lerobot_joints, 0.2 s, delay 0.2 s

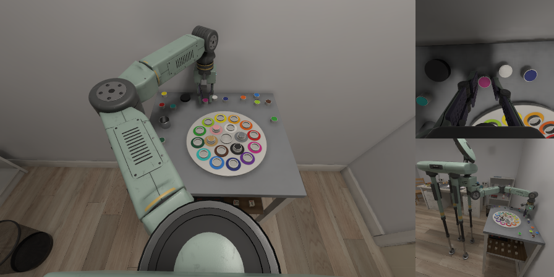R joints -41 96 90 77 84 92 146, 830 21 827, 0 0 -100, -5 -100 0, 30. Torso joints 604. Base. Head 1 53. Camera 230 1 1325, 60 1 -80, 2 -100 0
{"j1.pos": -40.8, "j2.pos": 95.8, "j3.pos": 89.6, "j4.pos": 77.2, "j5.pos": 84.3, "j6.pos": 91.6, "j7.pos": 146.2, "grip.pos": 25, "t1.pos": 603.7, "forward.pos": 0.0, "left.pos": 0.0, "turn_left.pos": 0.0, "pan.pos": 0.9, "tilt.pos": 53.0}

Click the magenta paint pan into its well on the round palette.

{"j1.pos": -40.8, "j2.pos": 96.4, "j3.pos": 89.2, "j4.pos": 77.1, "j5.pos": 83.9, "j6.pos": 92.1, "j7.pos": 146.2, "grip.pos": 0, "t1.pos": 603.7, "forward.pos": 0.0, "left.pos": 0.1, "turn_left.pos": 0.0, "pan.pos": 0.8, "tilt.pos": 53.0}
